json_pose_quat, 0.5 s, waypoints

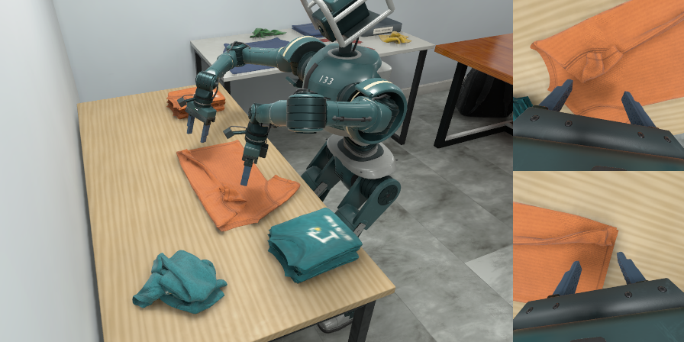R 458 -261 868, 26 1 -97, 45 -89 11, 66. L 374 52 875, 23 -2 -97, -47 -88 -9, 90. Base. Camera 723 1043 1619, -30 -76 -57, -93 36 0
{"right": {"position": [0.458, -0.261, 0.868], "rotation": [0.025, 0.963, 0.237, 0.127], "gripper": 0.066}, "left": {"position": [0.374, 0.052, 0.875], "rotation": [0.020, -0.963, 0.245, -0.113], "gripper": 0.090}, "base": [0.000, 0.000, 0.000]}

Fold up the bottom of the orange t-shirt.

{"right": {"position": [0.484, -0.260, 0.865], "rotation": [0.041, 0.864, 0.496, 0.073]}, "left": {"position": [0.396, 0.056, 0.867], "rotation": [0.033, -0.862, 0.502, -0.059]}}
